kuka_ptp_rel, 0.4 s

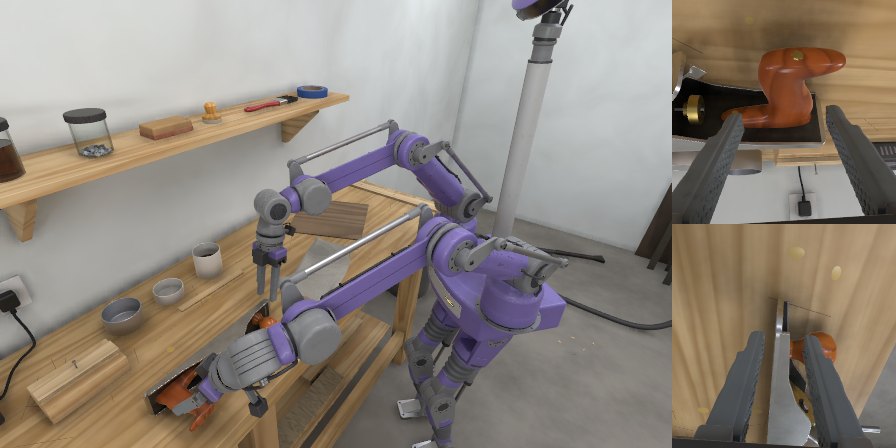R joints -22 45 97 3 77 -23, 629 103 91, 12 13 -98, -71 71 0, 32. L joints 22 59 98 38 64 -65, 778 351 71, 56 -36 -75, 55 84 0, 68. Torso joints 331. Camera 602 847 735, -17 -84 -51, -98 18 3

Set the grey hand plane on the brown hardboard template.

R: PTP_REL {A1 0.10, A2 2.20, A3 3.49, A4 0.04, A5 0.01, A6 -0.12}
L: PTP_REL {A1 -0.14, A2 5.35, A3 5.44, A4 7.96, A5 -2.89, A6 -3.20}
